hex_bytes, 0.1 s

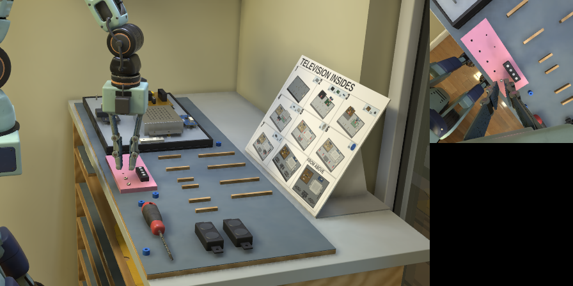R -182 572 1397, 0 100 0, 100 0 -3, 17. Base. Camera 644, 1 35 94, 100 -4 0

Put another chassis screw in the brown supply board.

7FF800874800800800E0A800800800
